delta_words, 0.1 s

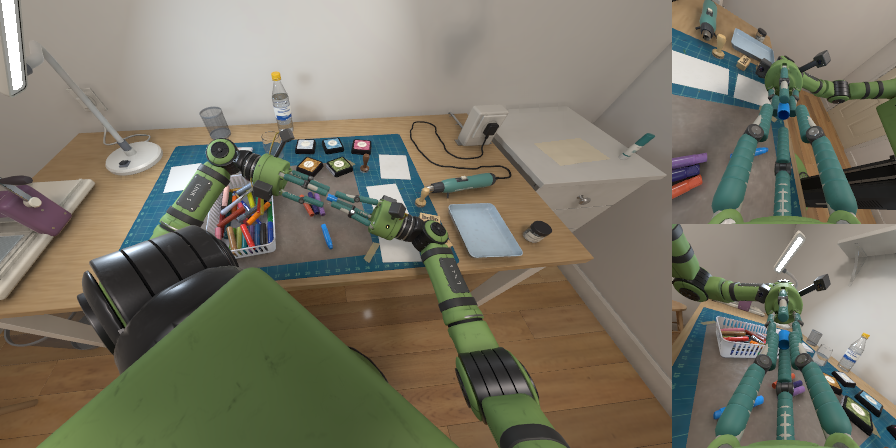R 5 380 348, -93 -25 27, 35 -81 46, 15. L -33 370 359, 93 24 -27, 8 -86 -50, 32. Camera 526, 0 80 60, 100 0 0

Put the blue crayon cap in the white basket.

R right 0 close 15 L right 10 down 3 near 3 tipaway 0
